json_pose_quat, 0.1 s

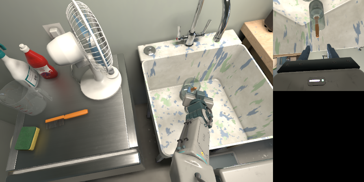R 489 147 857, 74 -38 -55, 47 88 2, 59. Camera 192 432 1515, 48 -1 -88, -16 -98 -7
{"arm": {"position": [0.489, 0.147, 0.857], "rotation": [0.460, 0.215, 0.855, -0.105], "gripper": 0.059}}

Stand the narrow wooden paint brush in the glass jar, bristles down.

{"arm": {"position": [0.476, 0.154, 0.885], "rotation": [0.461, 0.216, 0.854, -0.107]}}
